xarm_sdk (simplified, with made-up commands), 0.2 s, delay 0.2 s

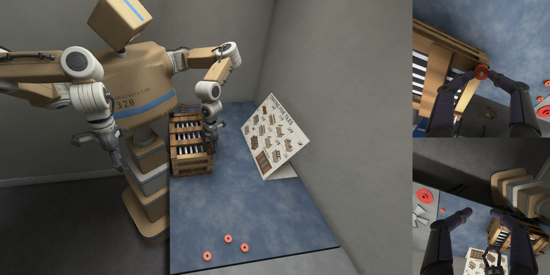R 389 -205 348, 0 0 -100, -97 23 0, 33, tips 0 -25 146, 0 24 146. L 398 167 172, 0 0 -100, 100 -2 0, 21, tips 0 19 145, 0 -19 146. Base. Camera 862 -246 821, -56 48 -68, 63 77 2
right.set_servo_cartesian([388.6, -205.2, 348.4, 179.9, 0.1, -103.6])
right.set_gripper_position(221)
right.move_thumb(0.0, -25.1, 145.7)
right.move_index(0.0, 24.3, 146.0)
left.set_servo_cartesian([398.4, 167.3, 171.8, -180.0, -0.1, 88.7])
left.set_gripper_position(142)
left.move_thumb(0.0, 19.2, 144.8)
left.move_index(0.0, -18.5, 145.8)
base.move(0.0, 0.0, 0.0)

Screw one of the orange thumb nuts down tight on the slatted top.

right.set_servo_cartesian([388.7, -204.0, 348.5, 179.9, 0.0, -103.5])
right.set_gripper_position(219)
right.move_thumb(0.0, -25.6, 146.1)
right.move_index(0.0, 24.4, 145.9)
left.set_servo_cartesian([398.6, 170.3, 171.5, -179.8, 0.0, 84.0])
left.set_gripper_position(38)
left.move_thumb(0.0, -5.5, 133.1)
left.move_index(0.0, 18.3, 124.8)
base.move(0.1, 0.1, 0.0)
